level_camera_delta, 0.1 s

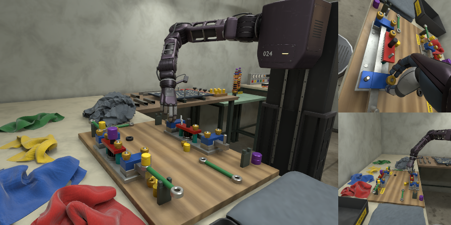R 14 228 809, -2 98 21, 11 21 -97, 25, tips 12 20 105, 20 58 106, 5 59 105, -8 34 53, -18 33 49. Base. Camera 319, 1 25 97, 100 -3 0

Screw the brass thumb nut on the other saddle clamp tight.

R502500501500448500501t500500500i500500500m500500500r500500501l500500501
